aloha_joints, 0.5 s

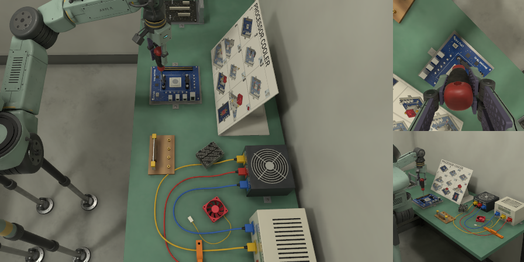R joints -92 106 75 89 -106 -104 -43, 600 369 994, 1 1 -100, -66 75 0, 31. Torso joints 611. Camera 668 -338 1745, 5 48 -87, 100 -4 3
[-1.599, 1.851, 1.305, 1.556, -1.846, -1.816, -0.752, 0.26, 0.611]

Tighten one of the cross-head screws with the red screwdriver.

[-1.591, 1.832, 1.295, 1.541, -1.840, -1.831, 0.447, 0.19, 0.610]
